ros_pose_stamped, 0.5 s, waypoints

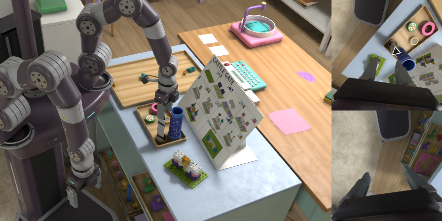R 323 -134 148, 0 0 -100, 0 100 0, 94. L 308 313 202, 1 -1 -100, -13 99 -1, 49. Base. Camera 985 -687 1325, -41 61 -68, 79 61 7
right_pose: {position: {x: 0.3233, y: -0.1337, z: 0.1478}, orientation: {x: 0.000, y: -1.000, z: 0.000, w: 0.002}}
right_gripper: {position: 0.0940}
left_pose: {position: {x: 0.3075, y: 0.3132, z: 0.2024}, orientation: {x: -0.064, y: 0.998, z: -0.003, w: 0.007}}
left_gripper: {position: 0.0486}
base: {forward: 0.0000, left: 0.0000, turn_left: 0.000}

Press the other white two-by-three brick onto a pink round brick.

right_pose: {position: {x: 0.3231, y: -0.1335, z: 0.1479}, orientation: {x: 0.000, y: -1.000, z: 0.000, w: 0.001}}
left_pose: {position: {x: 0.1491, y: 0.4360, z: 0.1919}, orientation: {x: -0.188, y: 0.982, z: 0.001, w: -0.003}}
